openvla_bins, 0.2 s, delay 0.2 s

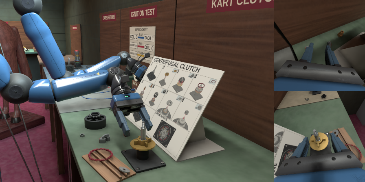R 2 113 729, 38 73 -57, -88 10 -46, 70. L 110 -38 1217, 80 60 -7, -26 24 -94, 39. Base. Camera 1234, 2 -97 -25

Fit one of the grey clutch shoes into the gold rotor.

102 129 153 132 106 124 190 128 128 128 128 128 128 106 128 128 128
